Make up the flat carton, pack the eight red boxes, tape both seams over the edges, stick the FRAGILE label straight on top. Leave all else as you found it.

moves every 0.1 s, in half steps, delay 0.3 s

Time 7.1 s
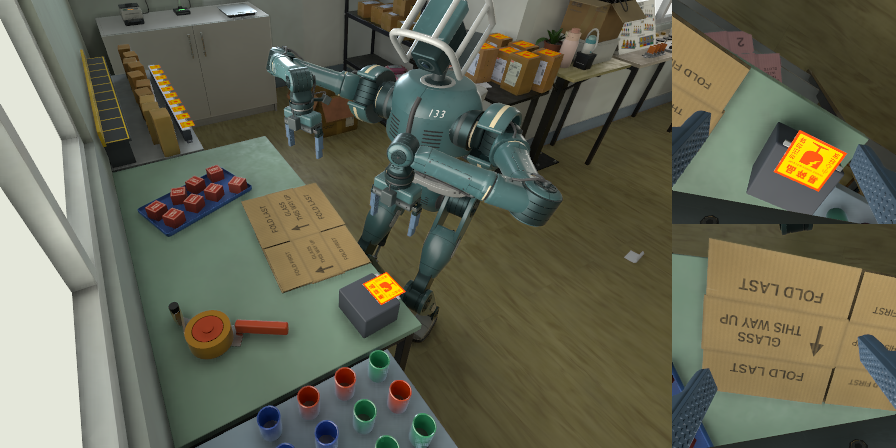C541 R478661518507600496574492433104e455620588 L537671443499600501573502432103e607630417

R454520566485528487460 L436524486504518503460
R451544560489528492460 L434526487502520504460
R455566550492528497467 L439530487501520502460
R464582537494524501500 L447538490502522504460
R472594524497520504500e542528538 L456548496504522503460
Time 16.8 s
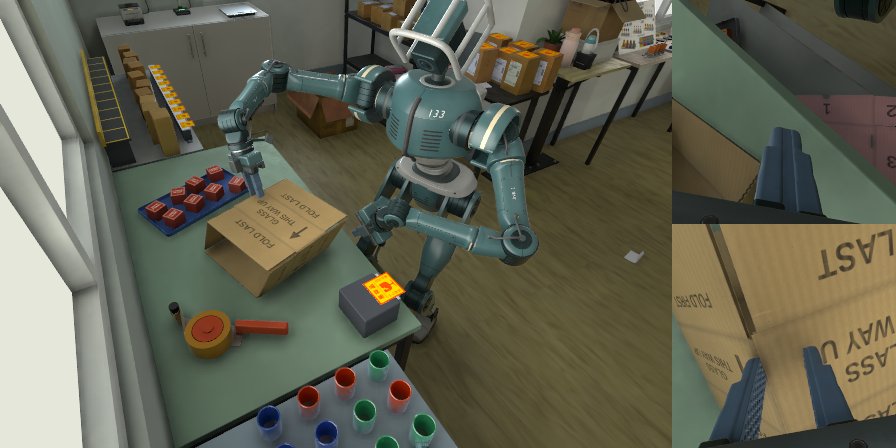C541 R447678478523594476566466433030e452623565 L518709475455576546554565446000e612670424

R505504497
R479476521
R458460542
R449456552
R444460559e500486542
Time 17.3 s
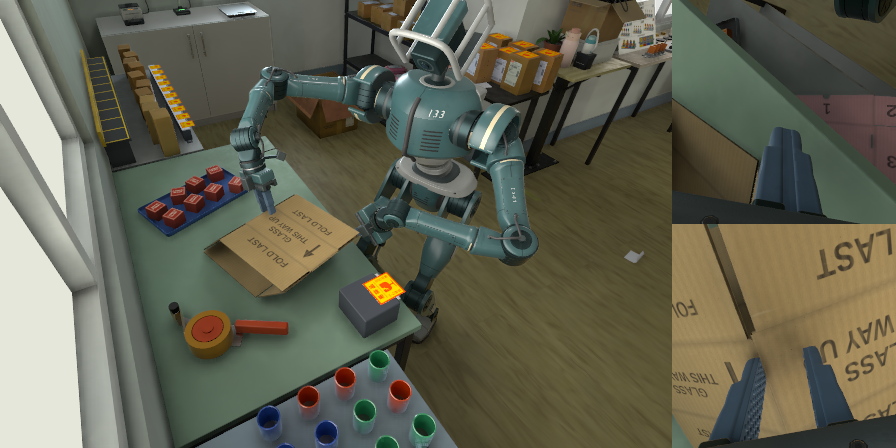C541 R452683473523594476566467433030e452625560 L518709475455576546554565446000e612670424

R442470560
R446478563
R455486563500502500500
R473484566500508500500
R492482563500510500500
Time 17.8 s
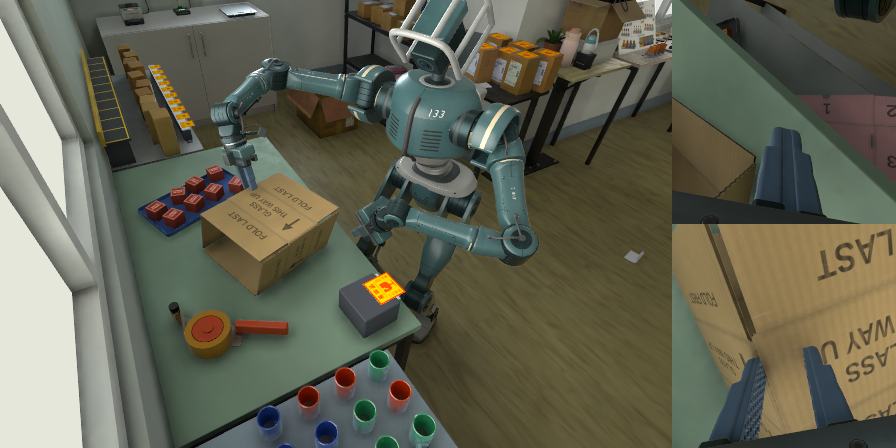C541 R439674487523594476566466433030e451623570 L518709475455576546554565446000e612670424

R502488541
R501496513502502499500
R500500500
hold
hold
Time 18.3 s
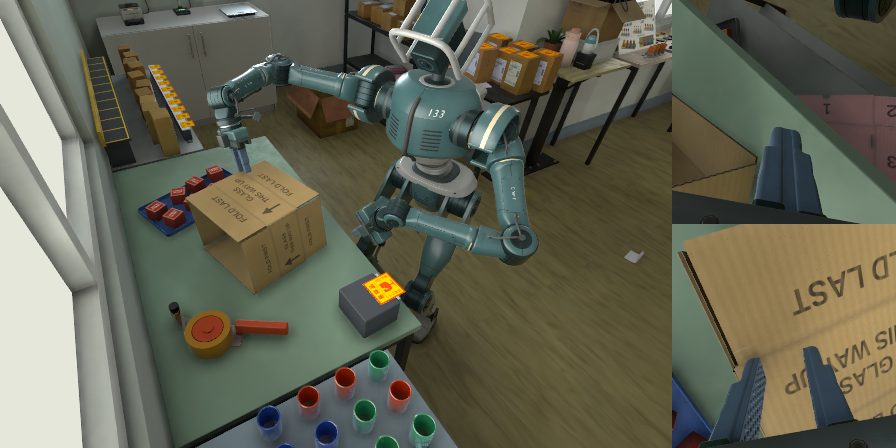C541 R434670501522594474562466430030e453624583 L518709475455576546554565446000e612670424

hold
hold
hold
hold
hold
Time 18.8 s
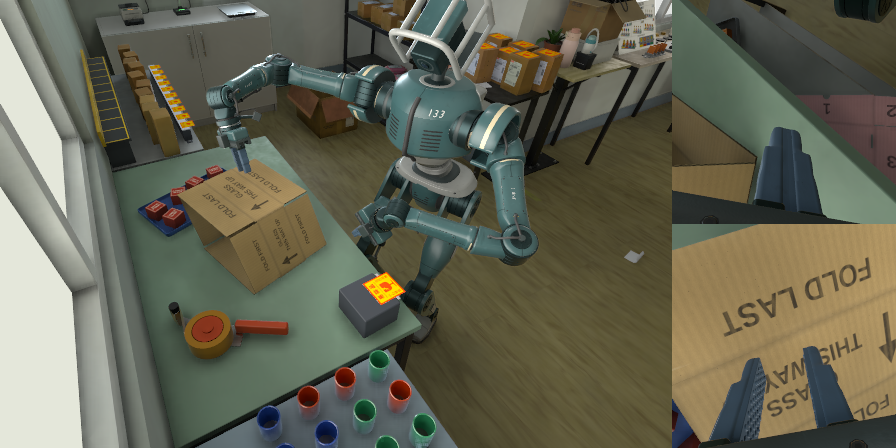C541 R434670501522594475562466430030e453624583 L518709475455576546554565446000e612670424

hold
hold
hold
hold
hold
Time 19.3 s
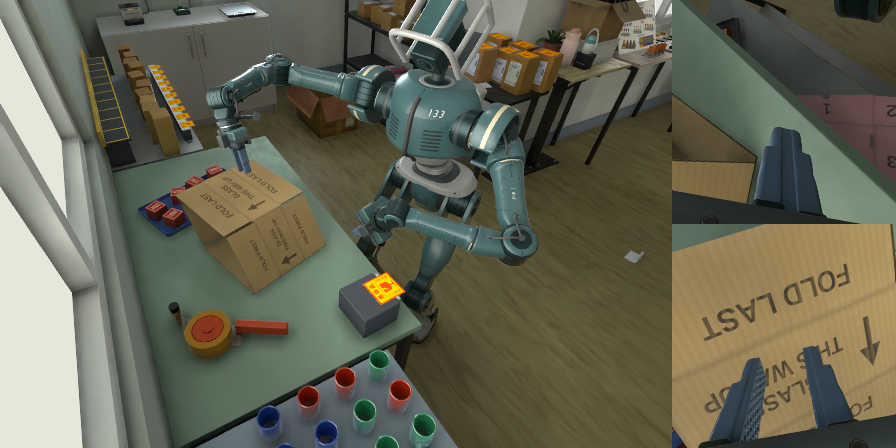C541 R434670501522594475562466430030e453624583 L518709475455576546554565446000e612670424

hold
R498498501 L496496497509492509540
R495494504 L491492495518486516500
R495492504 L492490493522484518500
R495492504 L492490493522484518500
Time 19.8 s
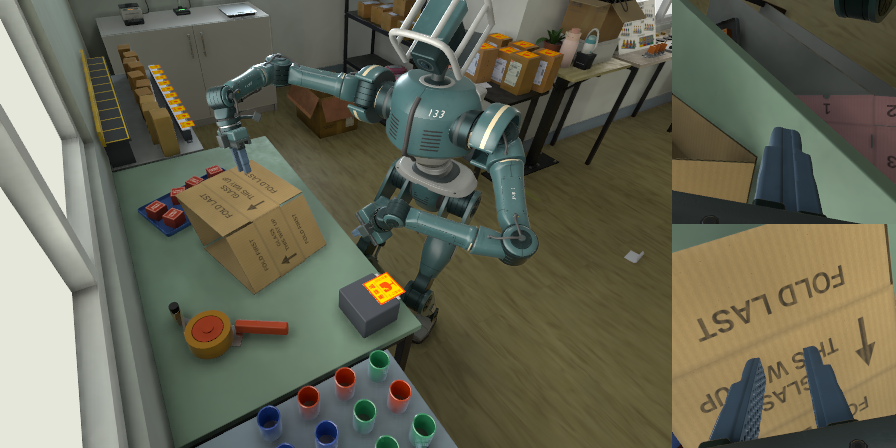C541 R434670501523594475562466430030e453624583 L517709475452574547554567449001e614670424

R496494506 L491490491521482517500
R494494507 L489488492521482517500
R494494505 L490488493521482517500
R495492504 L491490491521482517500
R497492504 L493488490521482517500
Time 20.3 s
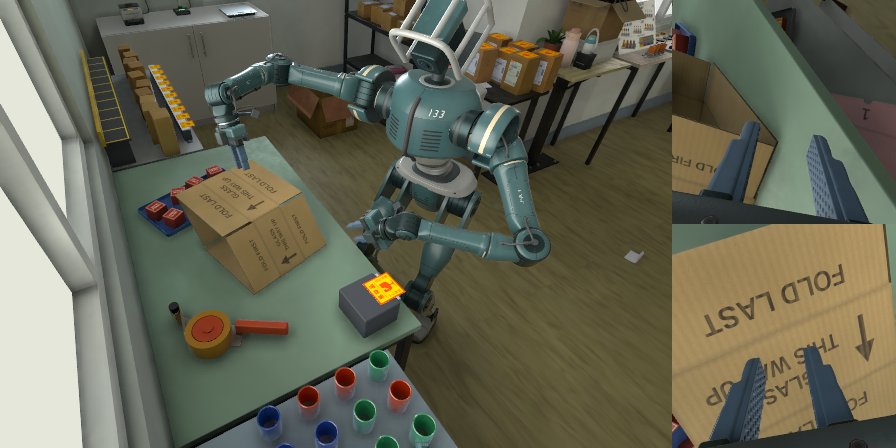C541 R433669503523594475562466430030e453624583 L515706473434556550548583470040e622674427

R495494504 L493488490518482516500e523510511
R497496504 L495494494511488508500
hold
hold
hold
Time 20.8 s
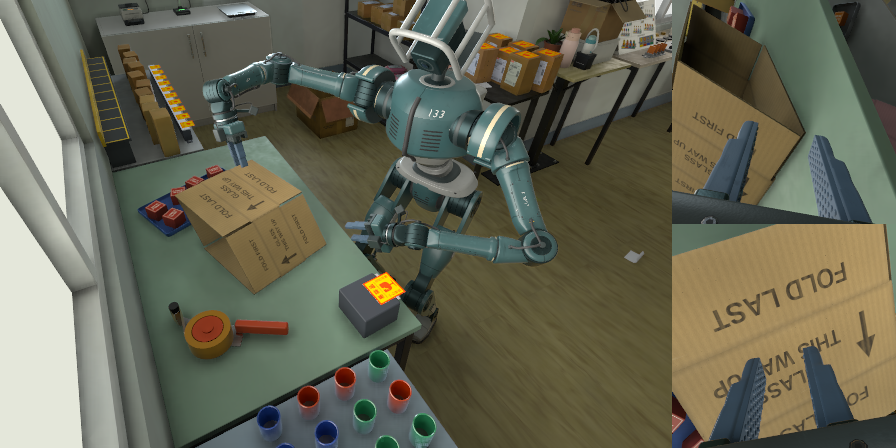C541 R431667504522594475562466430030e453623584 L513703470419536547538592493040e630678431

B498498498
B493493492
B486486485
L501498502500500500500 B479478477
R499500503 B473473472
B470470468
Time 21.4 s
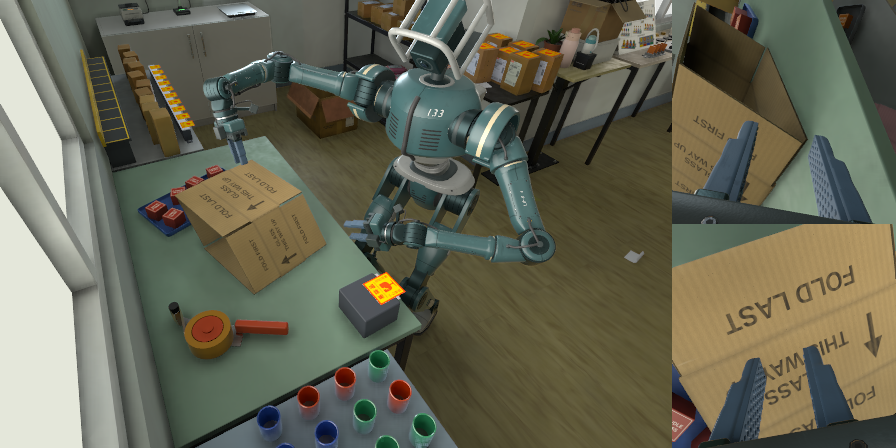C541 R431667509522594475561466429030e453623587 L512703474420536548538592493040e629679432

L501500502 B469470467
B471472469
B475475474
B481480479
B487487486
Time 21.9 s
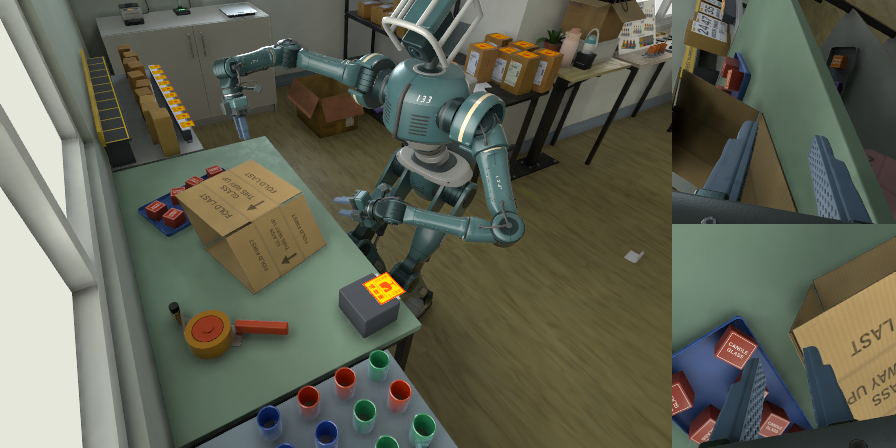C541 R427667548519594472553466422030e458623621 L504703504426536556537592489040e616679448

B494495494
hold
hold
hold
hold
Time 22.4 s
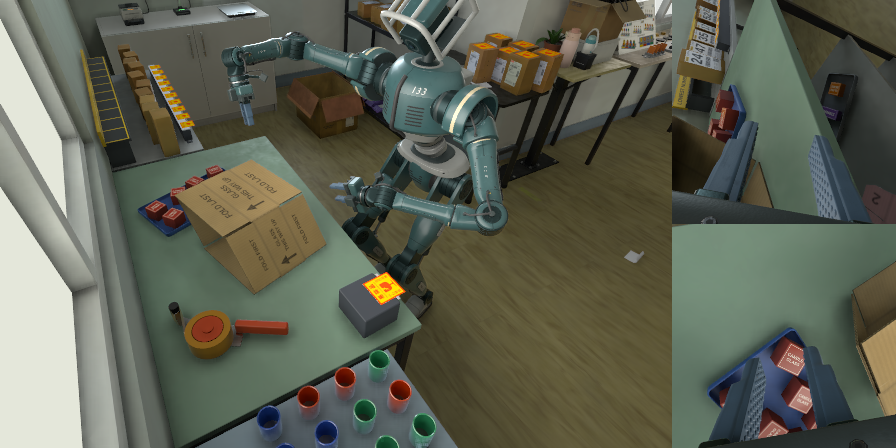C541 R427667567517594471548466419030e463623642 L501703519429536560536592487040e609679459

hold
hold
R504502494492514497510 L496498497506494504500
R507504488484528494500 L495496494512488507500
R508506485481532493500 L495494494514486507500
R508506485481532493500 L495494494514484507500
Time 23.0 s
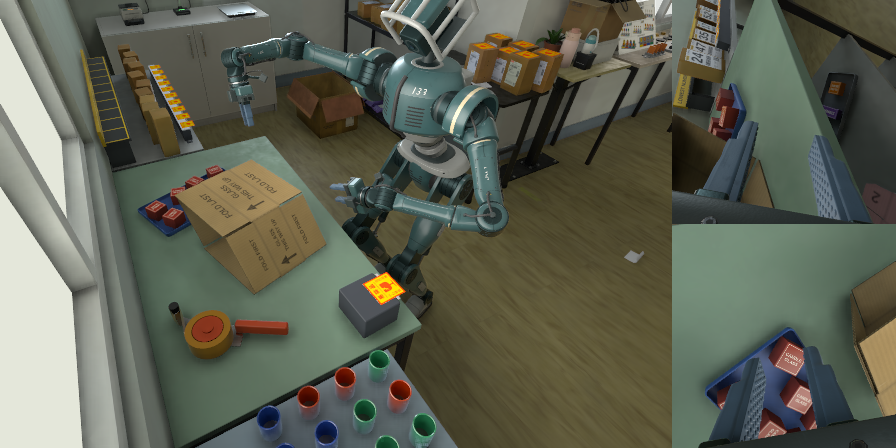C541 R427667567517594470547466419030e463624643 L501703519428535560536593488040e610679459

R508508485481532491500 L493494494515484508500
R511506486481530489500 L495494494515486508500
R511506486481528487500 L494496492512486507500
R509506487480528485500 L494496492512484507500
R509506487482528484500 L495494494514484507500
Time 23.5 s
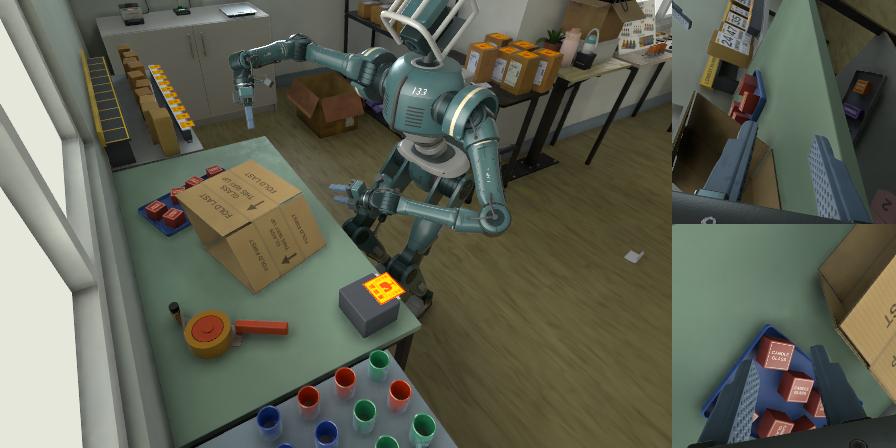C541 R429668563512587452521450416040e466627650 L500702517419523554530595504040e613682461

R509506487482528484500 L495492494514484507500
R510506489482528484500 L494494492514484507500e499498498
R510508489481528483500 L495494494513484505500e493490490
R510508489482526480500 L496494491513484505500e496494495
R510506489482526480500 L496496491513484505500e500506504
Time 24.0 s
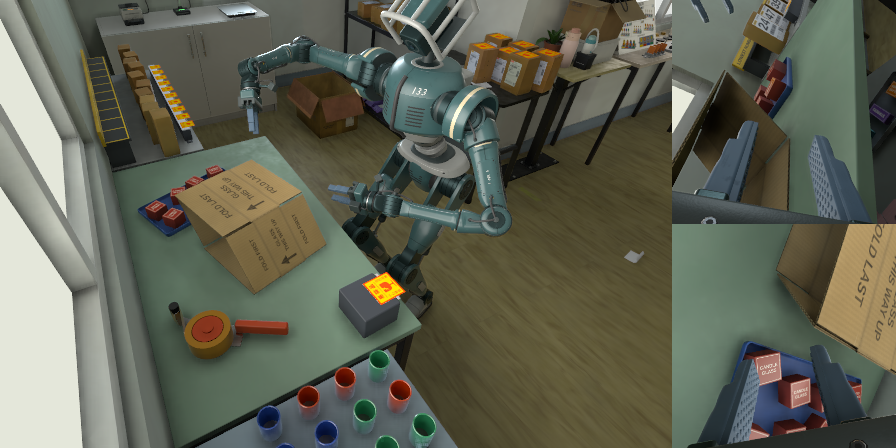C541 R432670559508575435491435424040e470631657 L498700515411511544521596519040e616686465

R510508489482526480500 L495494494513484505500
R511510490482524480500 L495494494513484505500
R510508489482524480500 L496494491511482506500
R510508489481524478500 L495494489511482506500
R510508489480522476500 L496494491513484505500
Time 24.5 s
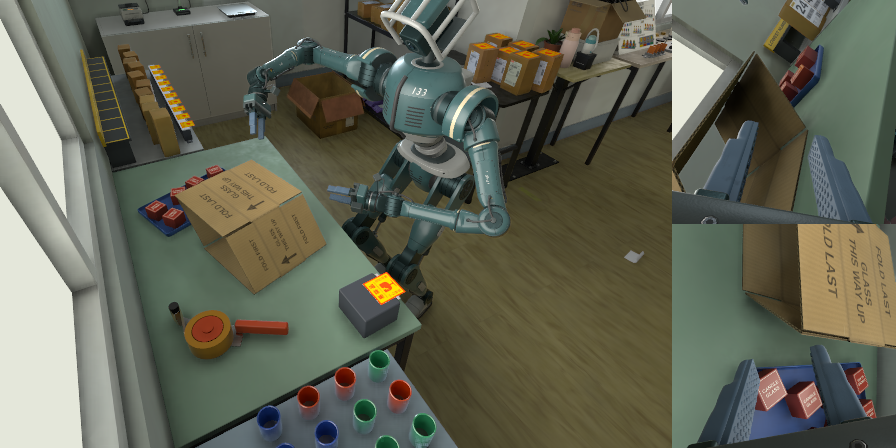C541 R435672556502560420457428445040e474635663 L497698513404501529511593536040e615687465

R509508491481522478500 L496494491513484505500
R509510491481522478500 L496494491512482503500
R509510491480522476500 L496494491512482503500
R509510491480522476500 L496496491512482503500
R510508489479520479500 L496496491512482503500
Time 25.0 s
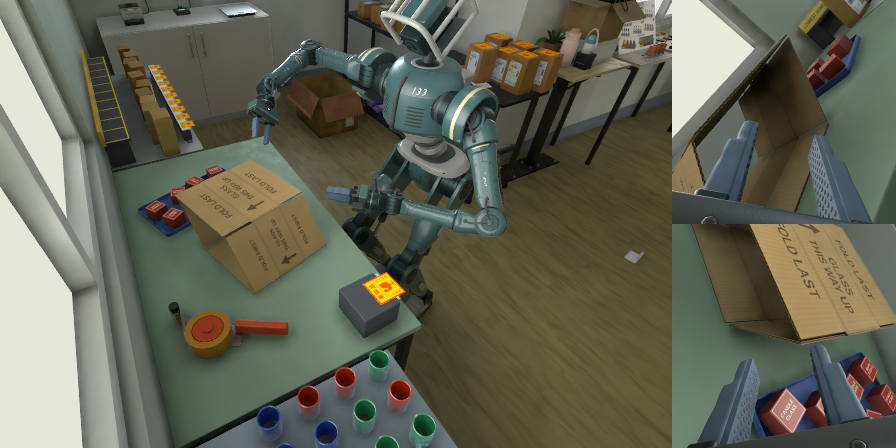C541 R438674553495546411433433469040e477637666 L496697510401493513500588547040e615691470

R508508489479518479500 L498494490511482504500
R507508492481518478500 L498496490511484504500
R506506493484516481500 L496496491510486502500
R506506493487512486500 L497498495507490501500
R504506494490510487500 L498498496505492502500
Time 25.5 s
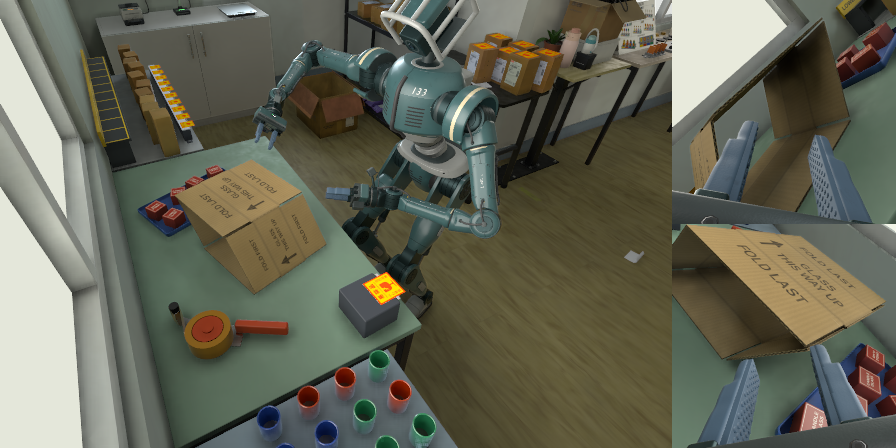C541 R440677551486532406417445494040e478638667 L495695508401490497490583555040e614696474

R503504496490510487500 L497498495505490502500
R505502496490508489500 L498498496504492500500
R503504496494506492500e504518503 L501498497504494500500e499502503
R499502498495506494500 L501498497
R500504500495506494500e508526503 L499500498503496501500
